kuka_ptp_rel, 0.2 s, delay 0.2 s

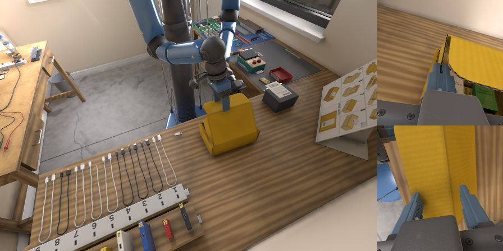R joints -21 9 105 6 -103 -65, 478 -35 196, 12 16 -98, 99 -3 12, 60. L joints -36 -16 91 -80 -35 95, 478 85 125, 95 1 -32, 3 -100 6, 2. Torso joints 792. Base. Camera 898 -320 688, -59 19 -78, 38 92 -6

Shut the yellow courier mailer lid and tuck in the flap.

R: PTP_REL {A1 -0.01, A2 0.03, A3 -0.05, A4 -0.01, A5 0.01, A6 0.01}
L: PTP_REL {A1 0.05, A2 0.01, A3 -0.01, A4 0.00, A5 0.05, A6 0.00}
L: GRIP(0.0)
